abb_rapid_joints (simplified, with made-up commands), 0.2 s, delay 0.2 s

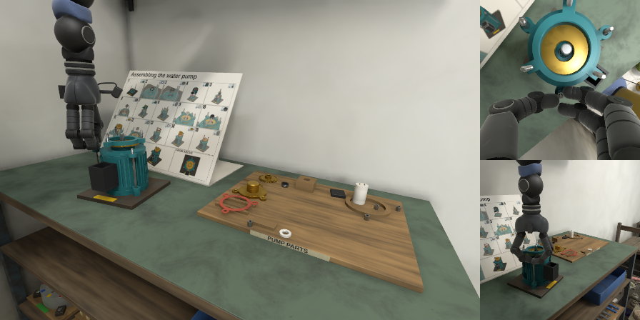R joints 97 16 -123 108 -58 -3 -28, 644 4 127, -1 0 -100, -89 -46 0, 1, tips 0 -13 158, 15 13 160, -15 7 158. Torso joints 886. Base. Camera 141 -498 303, 93 20 -30, 22 -97 4
MoveAbsJ [96.7,15.6,-123.3,108.2,-58.1,-3.2,-27.5], v10, fine, tool0;
g_MoveTo 0.6;
Set_thumb [0.0,-12.8,158.1];
Set_index [15.2,13.4,159.9];
Set_middle [-15.2,7.3,158.2];
Set_torso [886.5];
Set_base [0.0,0.0,0.0];

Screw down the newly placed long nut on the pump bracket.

MoveAbsJ [93.7,17.0,-119.1,107.1,-62.3,-4.6,3.2], v100, fine, tool0;
g_MoveTo 0.0;
Set_thumb [0.0,-12.4,157.2];
Set_index [15.2,12.4,160.0];
Set_middle [-15.2,7.1,158.3];
Set_base [-0.1,0.0,0.0];
